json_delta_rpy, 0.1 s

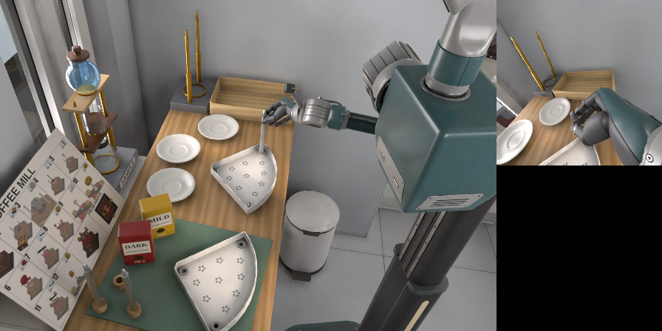R 242 -525 163, 70 -22 -68, -29 -96 0, 7, tips 14 32 123, 22 54 126, 2 54 125, -13 47 121, -28 49 110. Base. Camera 463 564 993, -12 -72 -69, -99 11 5

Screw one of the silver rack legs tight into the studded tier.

{"arm": {"position": {"x": 1.5, "y": 1.4, "z": -1.5}, "rotation": {"roll": 0.1, "pitch": 0.0, "yaw": -4.6}, "grip": 0.00}}
